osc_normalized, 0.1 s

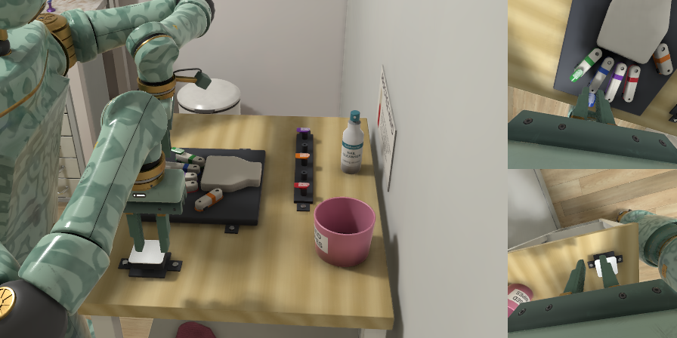R 424 -198 102, 1 1 -100, -100 0 -1, 27. L 380 118 64, 1 0 -100, 13 -99 0, 14. Base. Camera 638 -901 725, -7 82 -57, 100 7 -2

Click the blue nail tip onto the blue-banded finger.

[0.000, 0.000, 0.000, 0.000, 0.000, 0.000, 0.51, 0.002, -0.008, -0.010, 0.043, 0.011, -0.056, 0.84, 0.000, 0.000, 0.000]
